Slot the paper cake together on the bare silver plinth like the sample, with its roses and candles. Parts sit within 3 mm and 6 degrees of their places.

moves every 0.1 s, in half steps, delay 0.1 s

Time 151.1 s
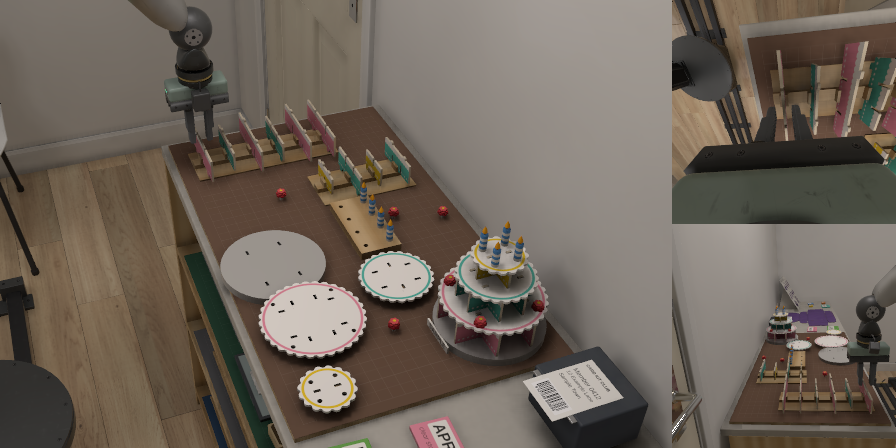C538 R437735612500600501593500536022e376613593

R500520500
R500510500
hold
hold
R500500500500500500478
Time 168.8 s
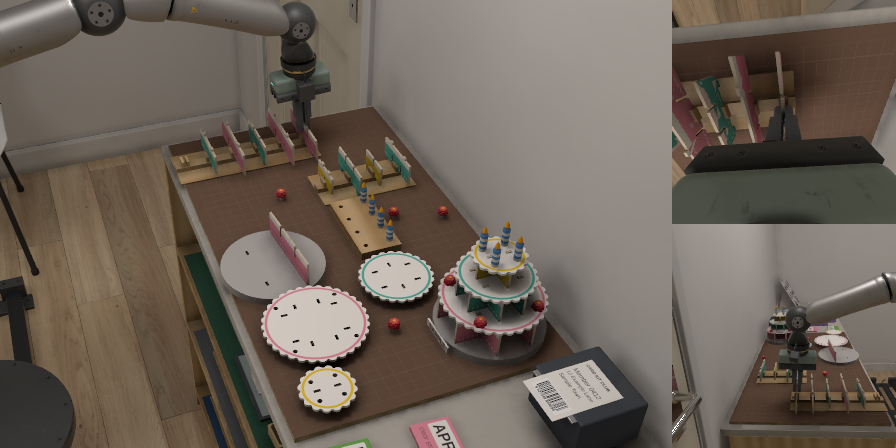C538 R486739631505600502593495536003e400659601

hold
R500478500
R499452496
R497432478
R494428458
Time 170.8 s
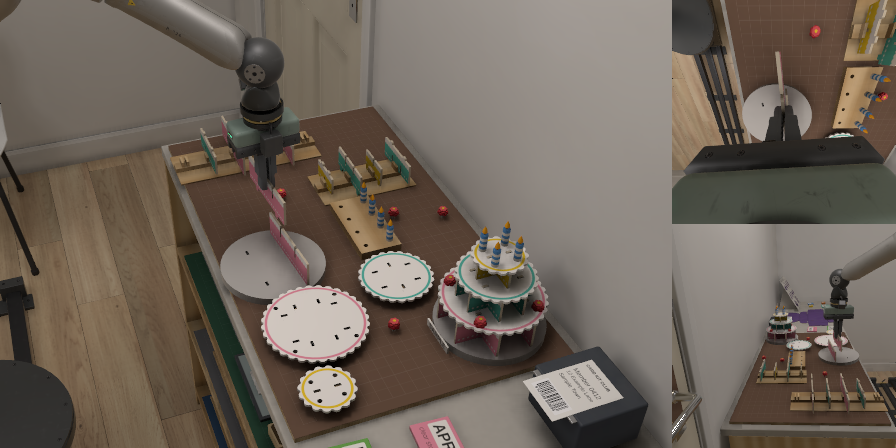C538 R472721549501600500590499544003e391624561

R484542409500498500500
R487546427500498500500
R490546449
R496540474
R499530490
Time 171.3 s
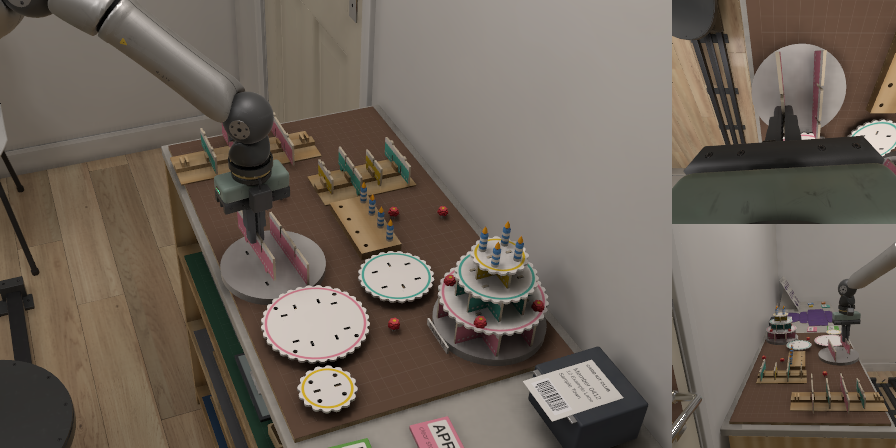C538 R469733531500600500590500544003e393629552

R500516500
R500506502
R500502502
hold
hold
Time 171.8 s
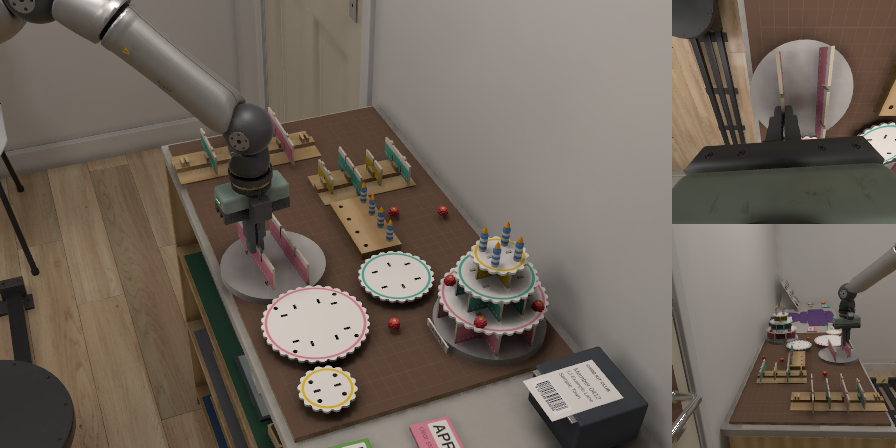C538 R469735531500600500590500544003e394631552

hold
R500504500503500495500
R500508498505500491500
R500506498
R500504500
R498504498
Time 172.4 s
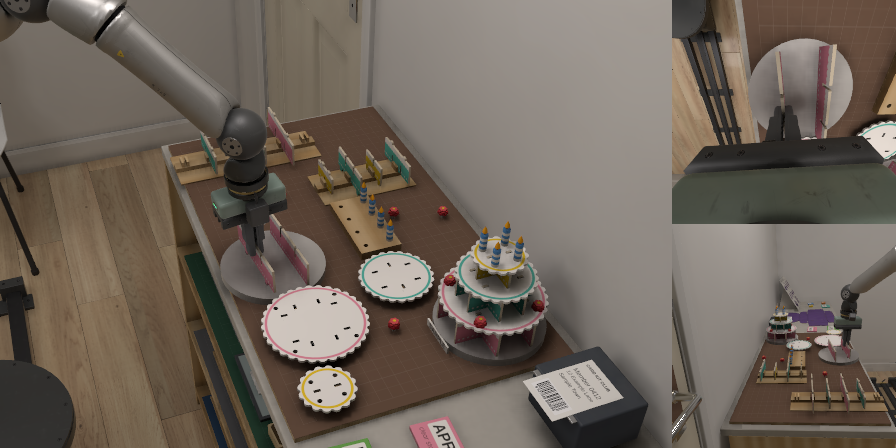C538 R469736531504600502589495544003e393630550

R493504497
R498506498500500502500
R500506502499500506500
R502510502497500509500
R504510501497500507500
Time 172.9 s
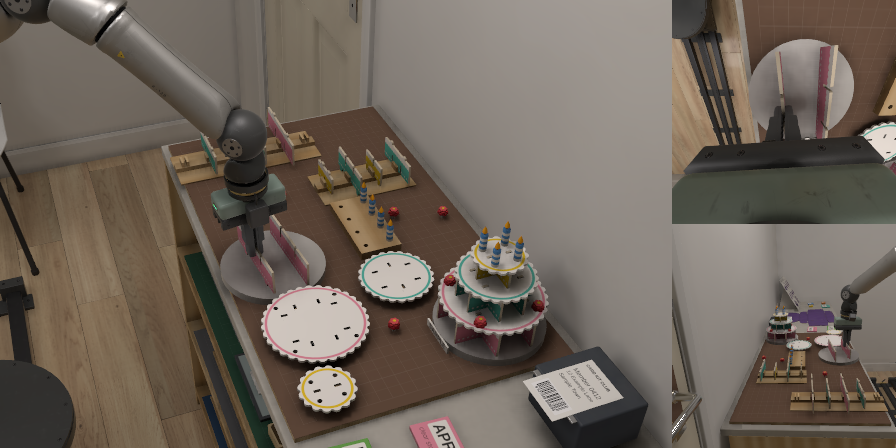C538 R469737531502600502589497545003e394631551

R502508500
R500508500
R500506500
R500506500500500502500
hold
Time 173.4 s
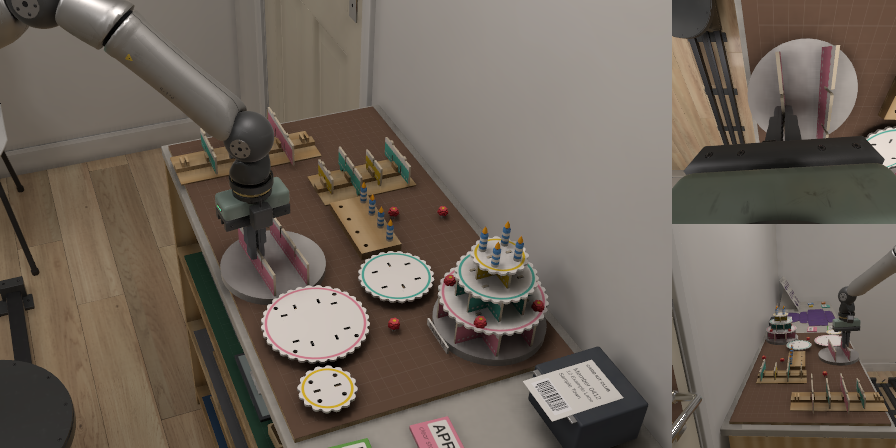C538 R469739531500600500590500545003e395633552

hold
R500502500500500500517
R500500500
hold
hold
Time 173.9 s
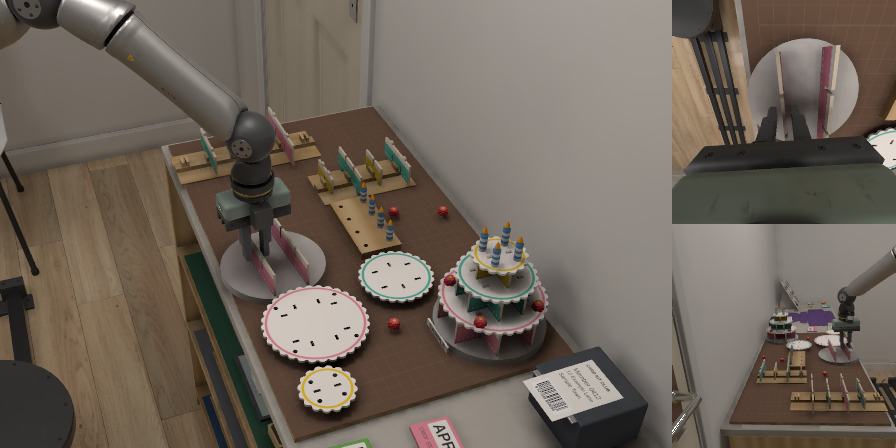C538 R469739531499600500590501545020e395633552

hold
hold
R500478500
R501456504
R496448525
R489452550
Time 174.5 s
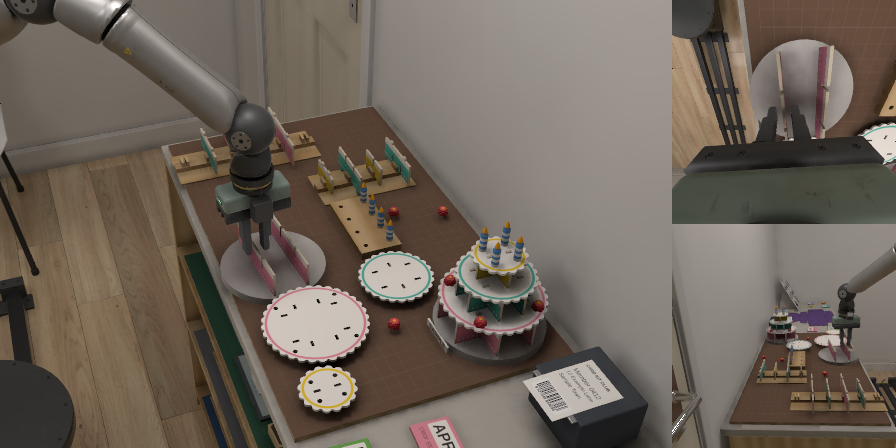C538 R469732532500600500590500545020e393628554

R485462573
R481472588500502500500
R482480596500504500500
R482484598500504500503
R480486596e482478539
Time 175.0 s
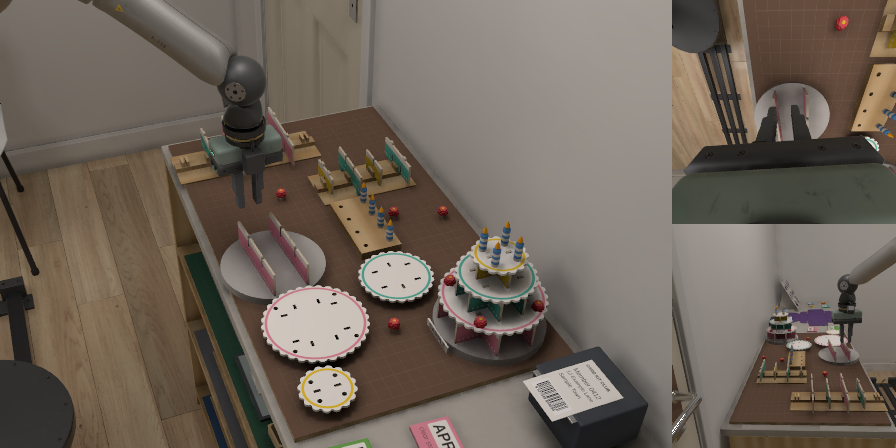C538 R465724555500600500590500543020e387619566

R480488596500504502500
R480488596
R480492598500504500500
R480492596
R480496596500504500500
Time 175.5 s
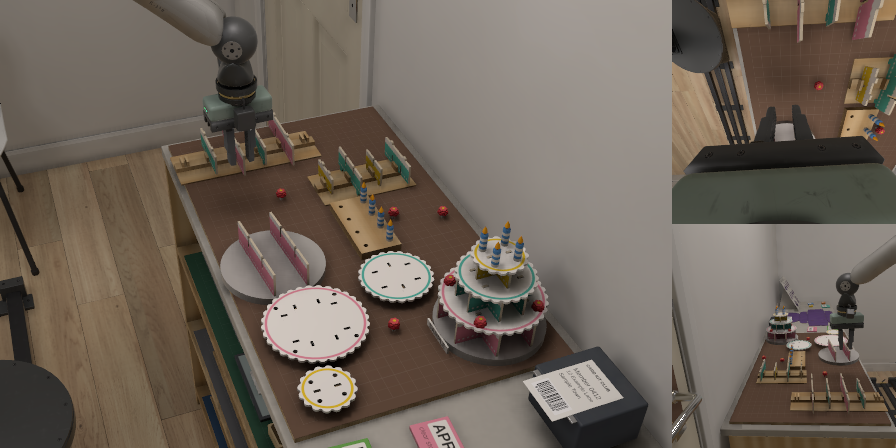C538 R459721581500600500592500540023e382615578

R482498596500504500500
R482500598500504500500
R480502596
R481508592502502500500
R485516577
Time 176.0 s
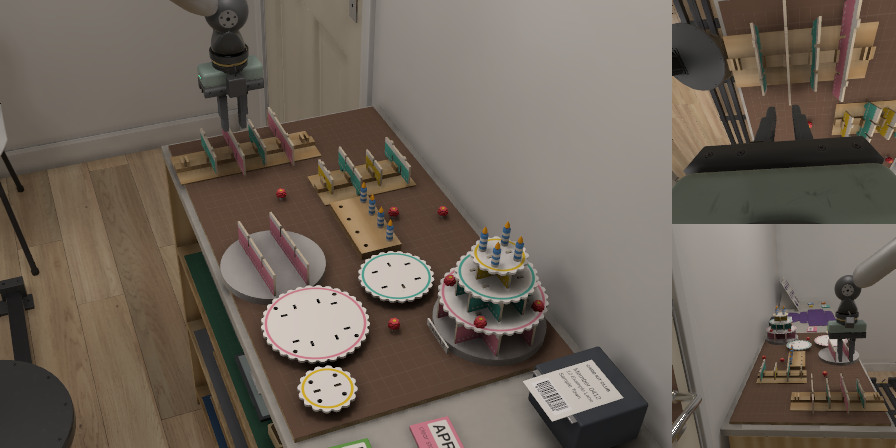C538 R454721608500600500593500537023e379615591

R488524556
R494528529
R497526509500500500500
R500518500
R500508500
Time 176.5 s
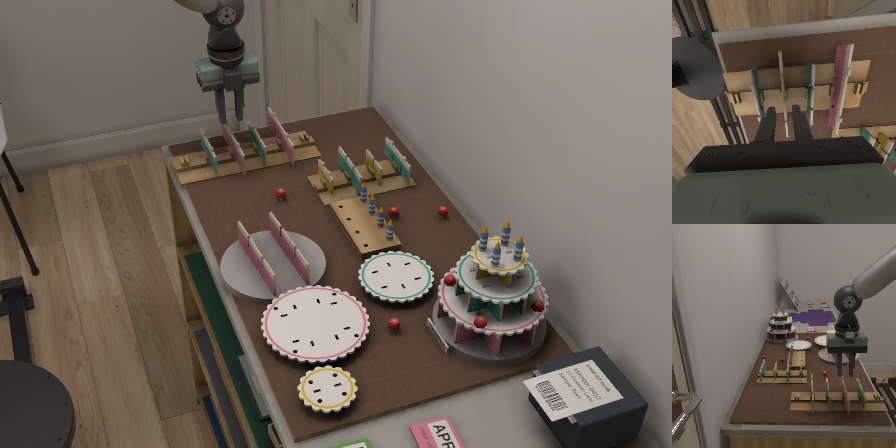C538 R451727618500600500593500536023e380618595

hold
hold
R500524500
R502546500
R502550500
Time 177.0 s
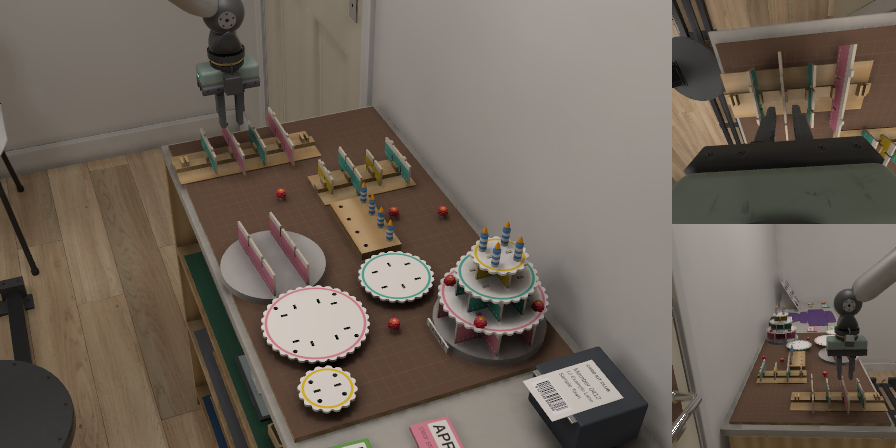C538 R452731618500600500593500536023e382621596

R500538500
R500524498
R500512500
R500504500
hold
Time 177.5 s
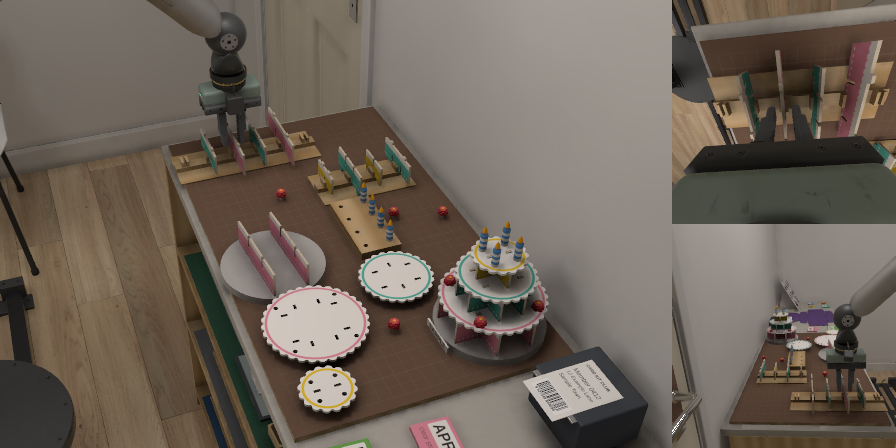C538 R452739618500600500593500536023e384624597

R500500500500500500477
hold
hold
hold
hold
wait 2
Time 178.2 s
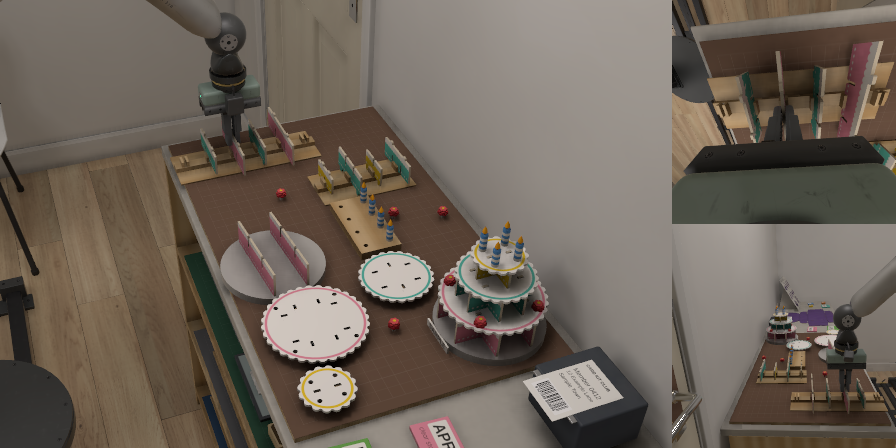C538 R452739618500600500593500536003e384624597

hold
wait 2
R500476500
R501452494500502500500
R509444468500508500500
R519452439500518500500
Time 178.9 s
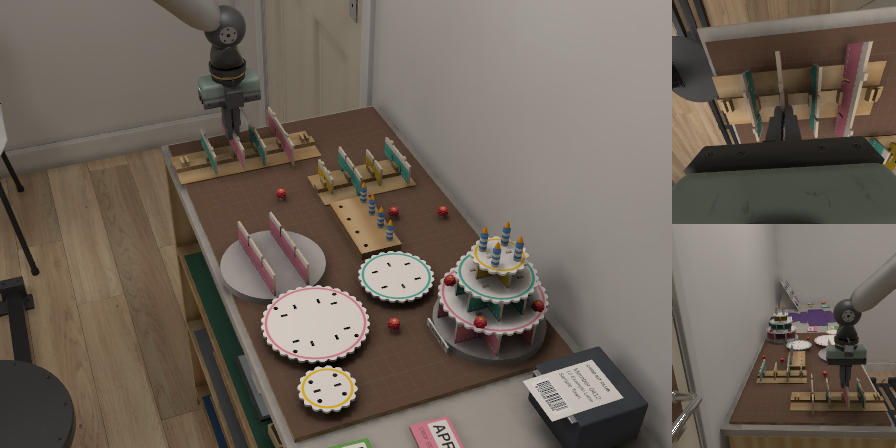C538 R452732617500600500594500535003e381620595

R529460411500532500500e501484455
R532468392500546500500
R535476382500556502500
R535482384500562502500
R536486386500564500500
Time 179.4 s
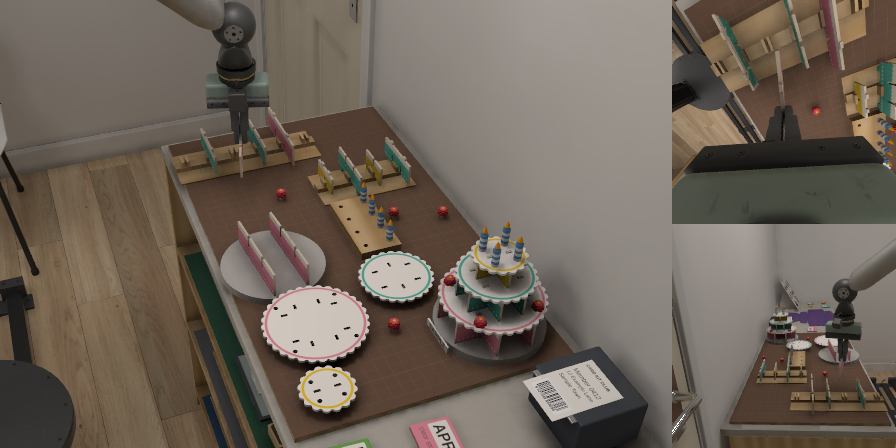C538 R461723589499600500600501496003e384618583

R534488388498566498500
R534488390498566498500
R534492390500566500500
R536494386500564500500
R535496382500562500500
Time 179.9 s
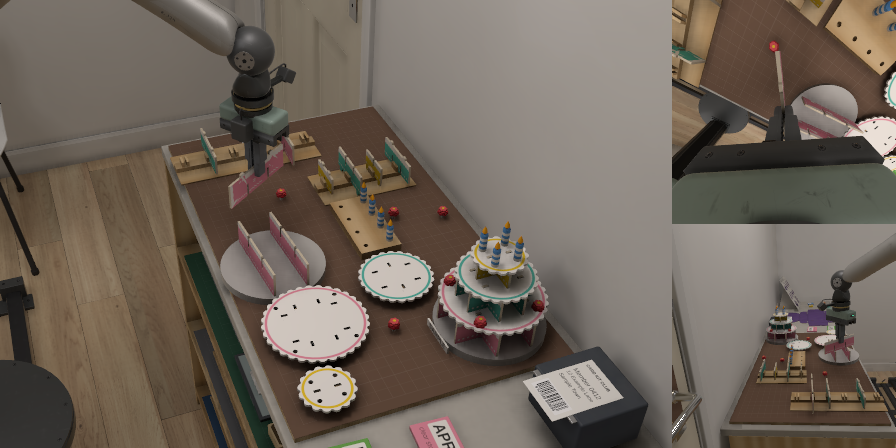C538 R470720558499600500578501437003e391625574

R534500386500554500500
R532506392500544500500
R528516413498530498500
R519524437500516498500
R509526466500506500500
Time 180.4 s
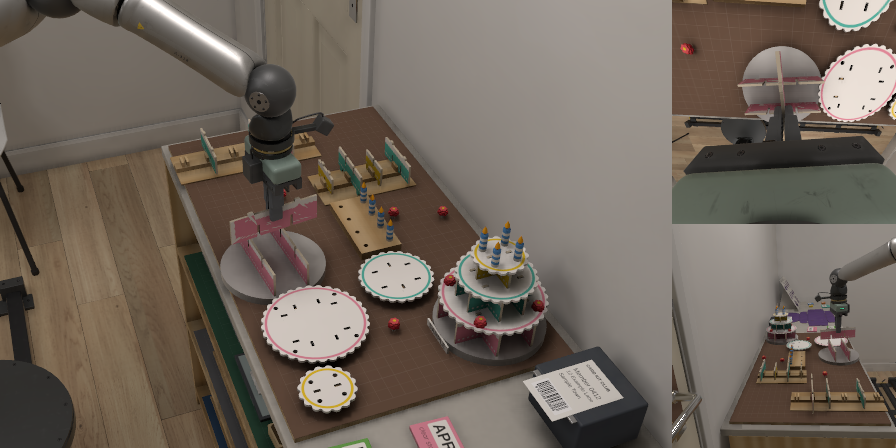C538 R479722531500600500546500411003e399637561

R502526490
R502516502
R500508502
hold
hold
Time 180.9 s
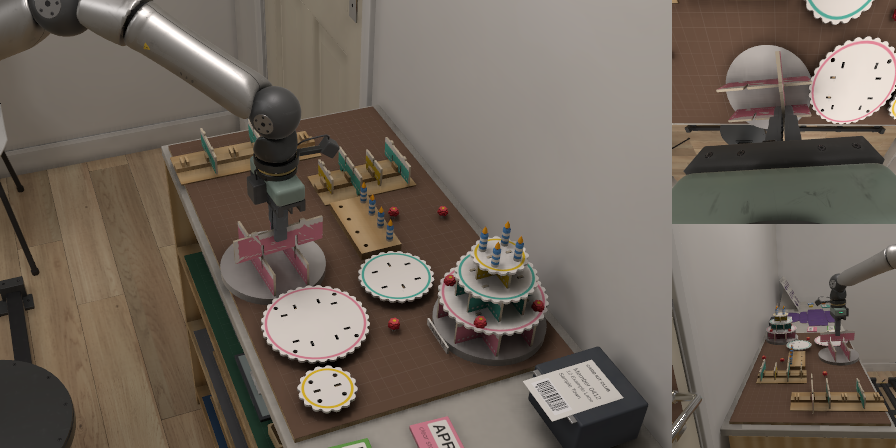C538 R479726528499600500545501410003e400640560

R500500500
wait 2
R500502502
R498506502500500498500
R498512502
R500514502
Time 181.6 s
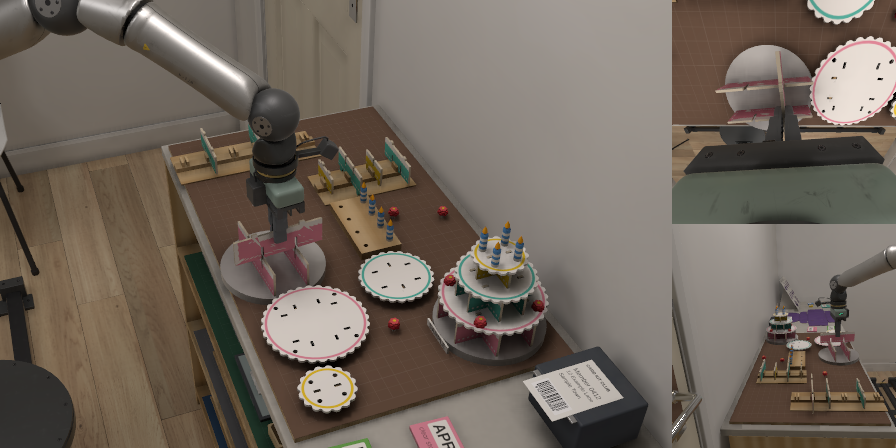C538 R479728528500600500545500410003e400639561

R502520500
R500526500
R500524500
R500518500
R502514498
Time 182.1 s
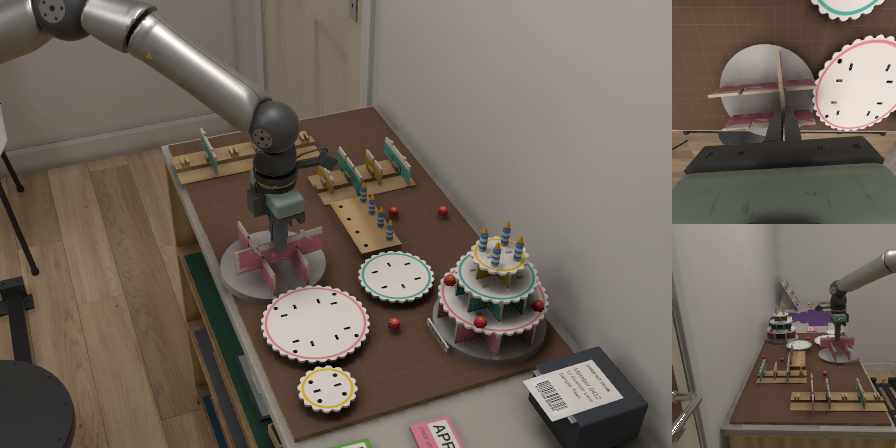C538 R479733528500600500545500411003e401642561

R502512498
R500508500
hold
hold
R500514500
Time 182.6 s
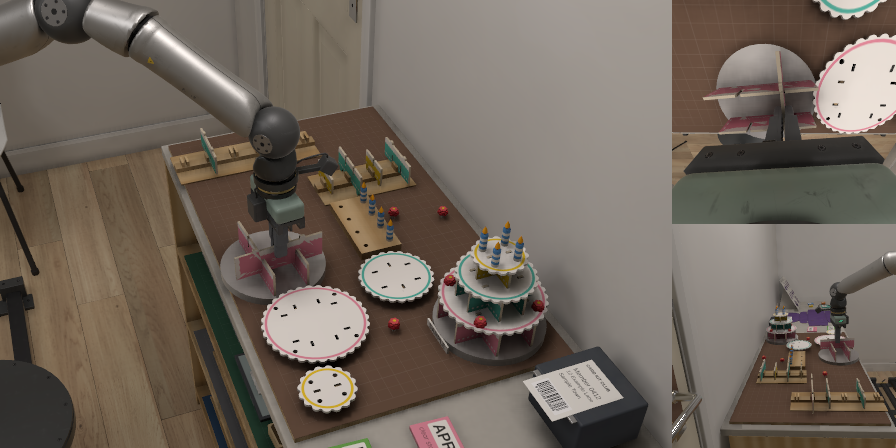C538 R479735528500600500545500411003e402643560

R500524500
R500526500
R500518500
R500510500
hold
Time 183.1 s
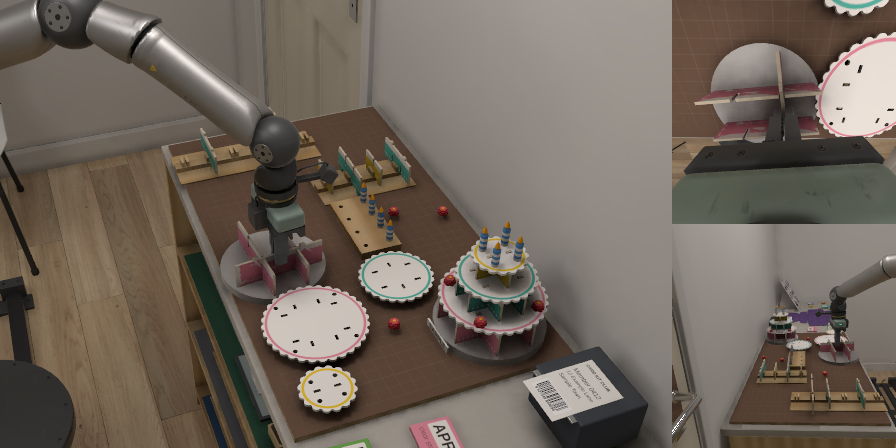C538 R479739528500600500545500411003e402645560

hold
R500502500500500500517
R500500500
hold
hold
hold
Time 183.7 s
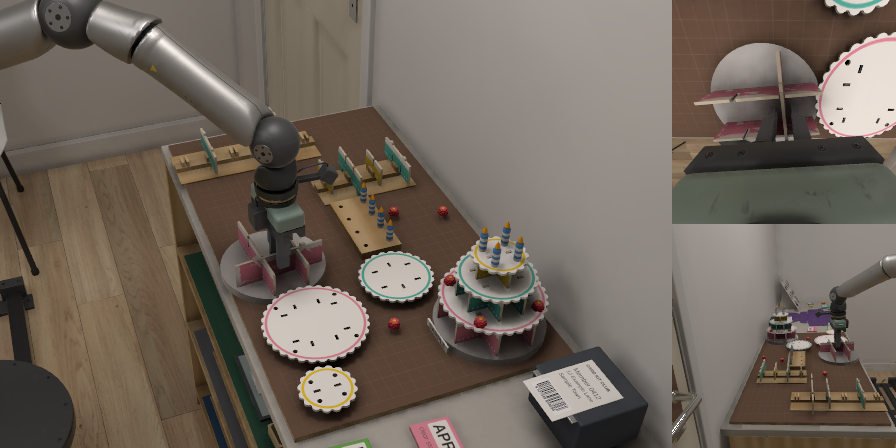C538 R479739528500600500545500411020e402645560

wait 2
R500474500
R499450506
R499444535500492500500
R498454569500482500500
R497466602500468500500
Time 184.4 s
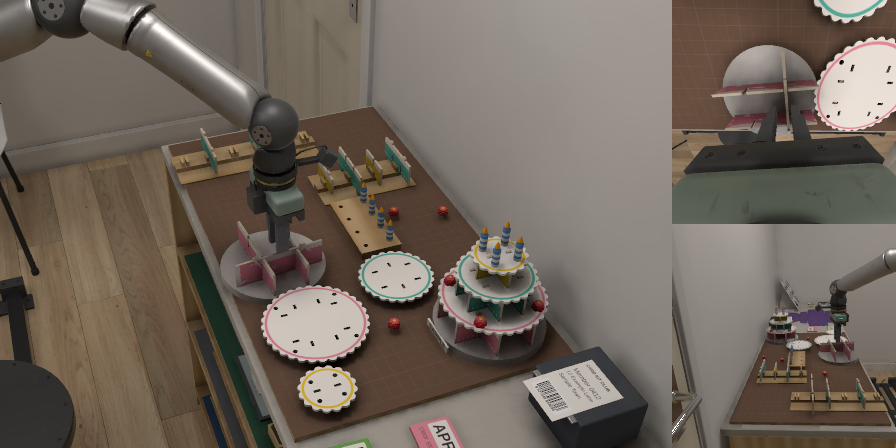C538 R479729533500600500549500413020e399638565

R494474620500456500500
R494484626500446502500
R494486626500438502503
R494490626500434500500
R494492626500432500500
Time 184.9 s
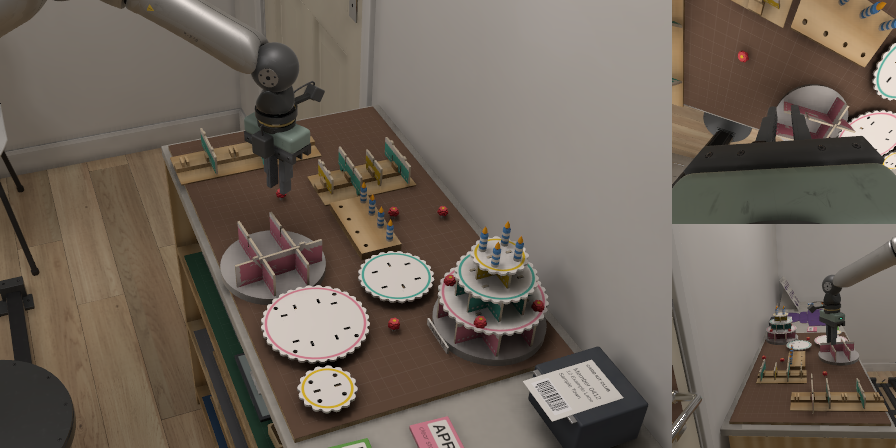C538 R478723566500600500584500446023e394631579

R496494624500432500500e491496536
R496496624500434500500e495502533
R494498626500436500500
R495504628500440500500
R496508624500448500500
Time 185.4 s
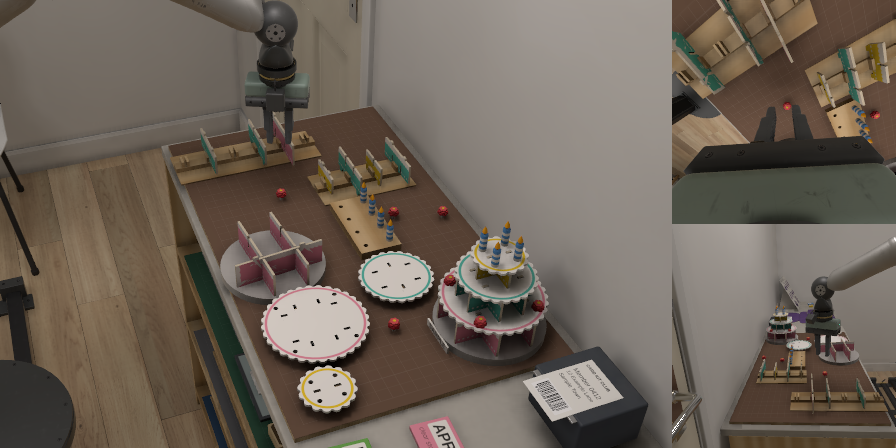C538 R476722601500600500600500506023e392632591

R495512616502456500500
R496518594502470500500
R496526567500484500500
R499530535500494500500
R502528512
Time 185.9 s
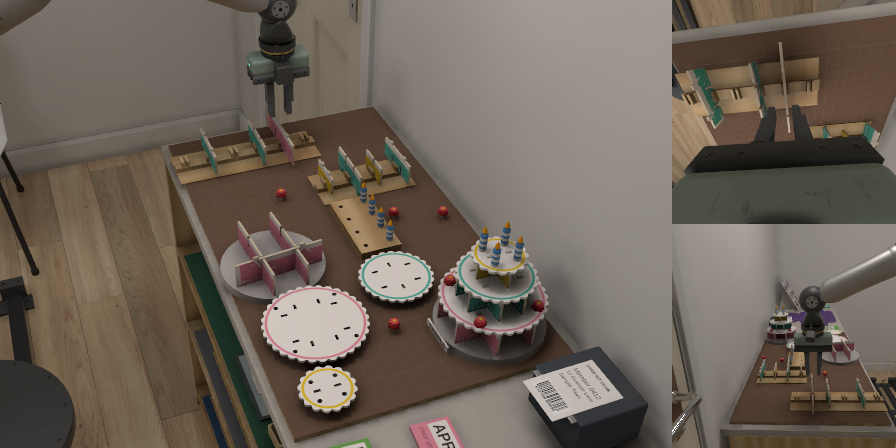C538 R475727627500600500593500536023e394640600

R502518500
hold
hold
hold
hold
R498518498
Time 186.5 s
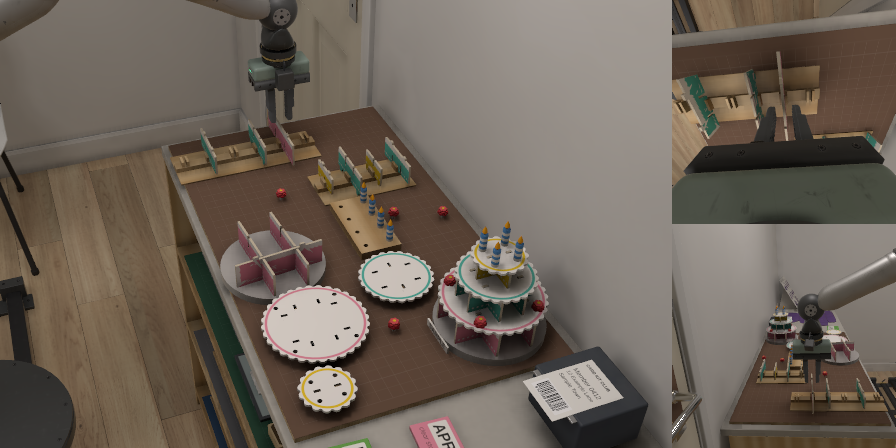C538 R475730627500600500593500536023e394642600

R498534498
R500536500
R500528500
R500518500
R500510500
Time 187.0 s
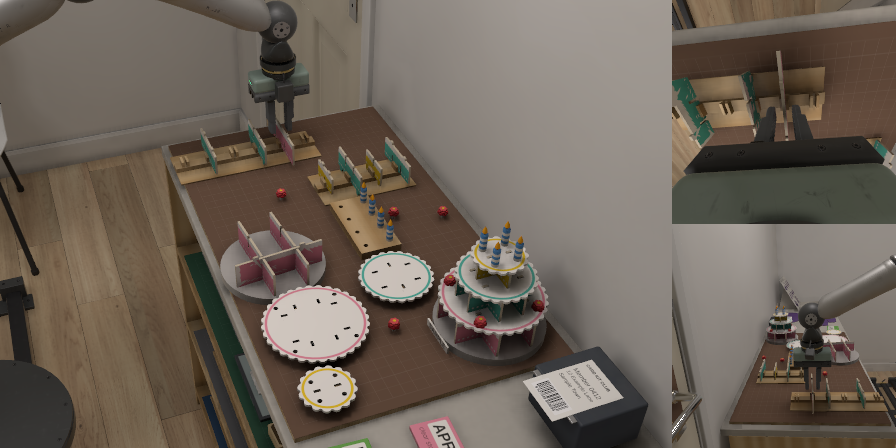C538 R475738627500600500593500536023e395645601

hold
R500502500
R500500500500498500477
hold
hold
